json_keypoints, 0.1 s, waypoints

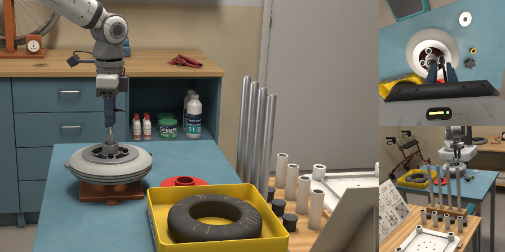R 547 271 164, 0 0 -100, 18 98 0, 22. Base. Camera 511 -932 534, 18 94 -30, 98 -18 4
{"arm": {"points": [547.2, 270.6, 283.7, 543.6, 249.8, 163.7, 551.2, 291.5, 163.7]}, "base": [0.0, 0.0, 0.000]}

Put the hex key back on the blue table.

{"base": [0.3, 0.0, 0.000]}
